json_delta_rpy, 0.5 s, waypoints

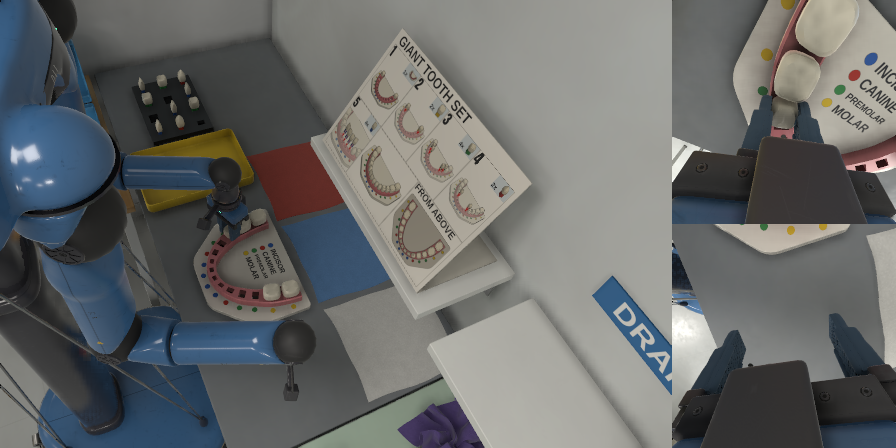R 340 -264 139, 2 36 -93, 100 -5 0, 94. L 338 108 58, 0 0 -100, 45 -89 0, 26. Base. Camera 163 -695 1252, 30 50 -81, 92 -38 10

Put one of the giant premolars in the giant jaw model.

{"right": {"position": {"x": 0.0, "y": -0.2, "z": -0.1}}, "left": {"position": {"x": 0.0, "y": 0.0, "z": -7.4}, "rotation": {"roll": 0.0, "pitch": 0.0, "yaw": 0.1}, "grip": 0.00}, "base": {"forward": 0.1, "left": 0.1, "turn_left": 0.0}}
